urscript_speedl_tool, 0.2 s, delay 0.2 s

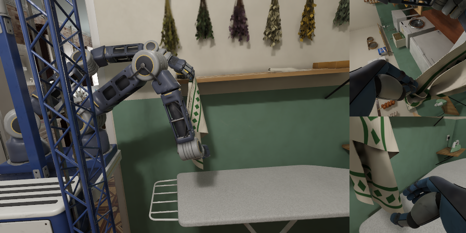R 74 383 810, -30 62 73, 93 0 38, 40, tips 13 13 105, 18 65 106, 3 66 106, -11 66 102. L 70 34 883, 72 63 30, -39 0 92, 0, tips 10 -39 103, 18 -40 105, 2 -44 107, -9 -38 100. Camera 1470, -2 24 97, 100 7 0

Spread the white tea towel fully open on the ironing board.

speedl(in_tool([0.000, 0.000, 0.000, 0.00, 0.00, 0.00]), a=5) # right
rq_move(128) # right
set_thumb([0.000, 0.000, 0.000]) # right
set_index([0.000, 0.000, 0.000]) # right
set_middle([0.000, 0.000, 0.000]) # right
set_ring([0.000, 0.000, 0.000]) # right
speedl(in_tool([0.000, 0.000, 0.002, 0.00, 0.00, 0.00]), a=5) # left
rq_move(255) # left
set_thumb([0.000, 0.000, 0.000]) # left
set_index([0.000, 0.000, 0.000]) # left
set_middle([0.000, 0.000, 0.000]) # left
set_ring([0.000, 0.000, 0.000]) # left
